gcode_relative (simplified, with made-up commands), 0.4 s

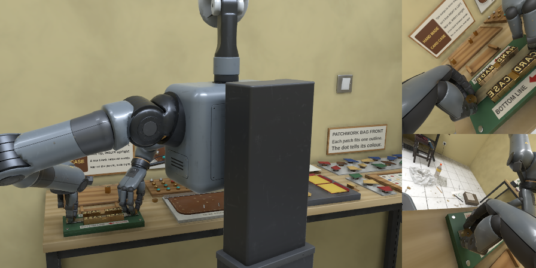R 443 82 42, -1 2 -100, -46 89 2, 16, tips 17 28 123, 25 61 125, 6 61 125, -13 40 62. L 498 274 41, 3 -1 -100, -92 40 -3, 16, tips 16 -27 123, 25 -60 125, 6 -60 125, -13 -41 61. Base. Camera -795 635 578, 82 -54 -21, -55 -83 0

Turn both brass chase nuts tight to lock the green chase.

T1 G91 G1 X-0.9 Y0.3 Z-0.3 A0.0 B0.2 C-27.3 S1.0
T1 M100 (thumb) 0.8 4.4 -2.0
T1 M100 (index) 0.0 -1.8 -0.9
T1 M100 (middle) 0.0 -2.7 -1.7
T1 M100 (ring) -0.1 0.0 -2.8
T2 G91 G1 X0.2 Y2.9 Z0.1 A0.5 B0.1 C-26.6 S1.2
T2 M100 (thumb) 1.5 -5.4 -3.1
T2 M100 (index) 0.0 2.9 -1.0
T2 M100 (middle) 0.0 1.6 -1.7
T2 M100 (ring) -0.1 -1.1 -3.6
M100 (base) 0.1 0.0 -0.1
